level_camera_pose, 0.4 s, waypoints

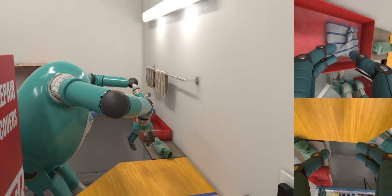R -30 455 1264, -8 89 44, -95 7 -31, 50, tips 0 -34 145, 12 33 147, -12 33 147. L 2 439 1809, 42 83 -36, 21 -47 -86, 23, tips 0 21 146, 12 -20 147, -12 -19 146. Base. Camera 1276, 0 18 98, 100 0 0
R493614566492589544405507469050t500500500i500500500m500500500 L500610702542583464521453414023t500500500i500500500m500500500 B500500500

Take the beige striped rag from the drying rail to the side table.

R493614566492590544405506469051t500501500 L510610689539583461515452413023i500501499m500499500 B499516542
